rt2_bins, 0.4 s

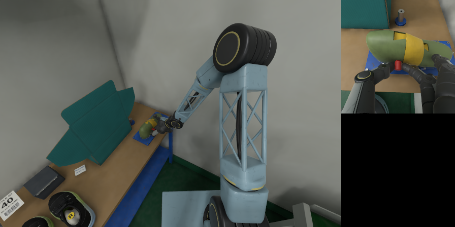R 608 306 60, 32 58 -75, 87 -49 0, 15, tips 0 -20 175, 30 95 176, 0 18 178, -30 95 176. Base. Camera 21 201 811, 71 -2 -71, -2 -100 0

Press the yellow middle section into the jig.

0 128 128 128 128 128 128 161 128 113 129 128 145 118 128 145 128 128 147 116 128 128 128
